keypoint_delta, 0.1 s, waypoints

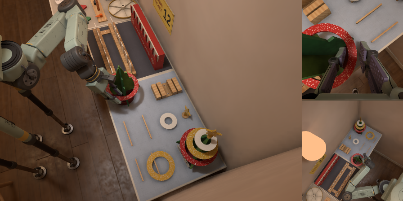R -115 749 398, 48 87 -11, -28 4 -96, 31. Base. Camera 859, 4 89 45, 100 -4 0

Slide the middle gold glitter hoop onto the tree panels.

R501480499500500501500500501 B500500500
